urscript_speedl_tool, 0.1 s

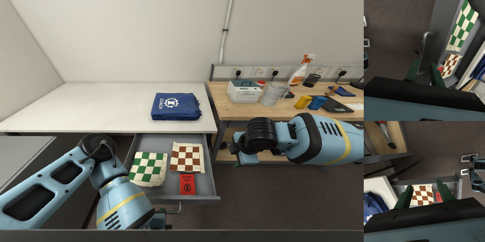R 220 452 277, 1 97 24, 1 24 -97, 60. L -76 583 101, 0 81 59, 1 -59 81, 29. Base. Head 0 42. Camera 1415, 0 67 74, 100 0 0

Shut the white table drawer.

speedl(in_tool([0.000, 0.000, 0.000, 0.00, 0.00, 0.00]), a=5) # right
rq_move(116) # right
speedl(in_tool([0.001, -0.035, 0.054, -0.15, 0.00, -0.01]), a=5) # left
rq_move(187) # left
set_base([0.000, 0.000, 0.00])
set_head([0.00, 0.00])
